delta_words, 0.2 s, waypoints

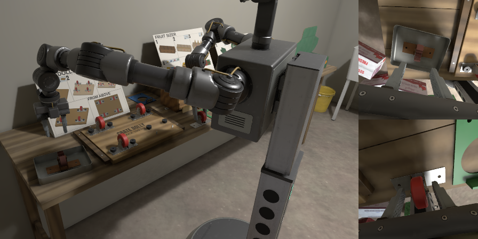R 139 709 1331, 15 97 -17, 75 0 67, 58. L -442 578 926, 0 100 0, 86 0 52, 52. Base. Camera 751, 2 48 88, 100 -4 0

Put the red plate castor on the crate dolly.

R right 2 down 13 near 2 tipaway 0 L right 0 B500500500
